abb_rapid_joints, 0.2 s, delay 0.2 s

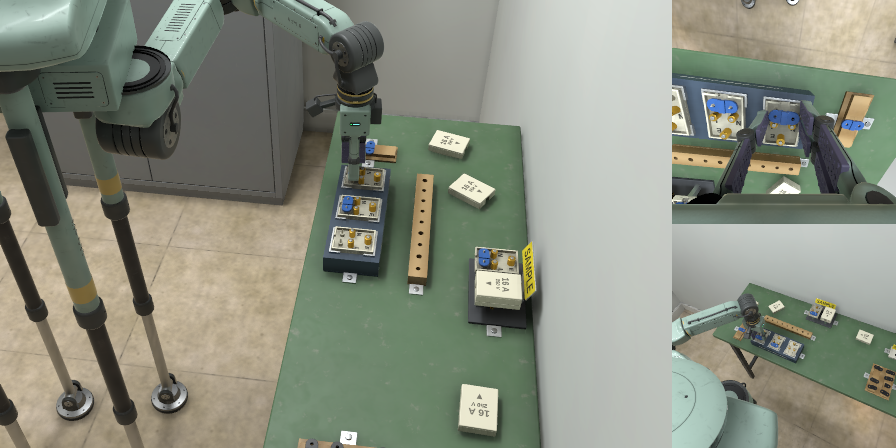R joints -77 101 80 128 -105 -91 -49, 585 71 76, 0 0 -100, 5 100 0, 39. Torso joints 611. Base. Camera 502 -1036 993, 3 72 -70, 100 -4 1
MoveAbsJ [-77.2,101.2,79.6,128.3,-105.3,-90.9,-49.4], vmax, fine, tool0;
g_MoveTo 39.4;
Set_torso [611.4];
Set_base [0.0,0.0,0.0];

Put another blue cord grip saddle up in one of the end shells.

MoveAbsJ [-77.2,100.5,80.7,128.7,-104.0,-90.3,-49.5], vmax, fine, tool0;
g_MoveTo 35.6;
Set_base [-0.2,0.0,0.0];
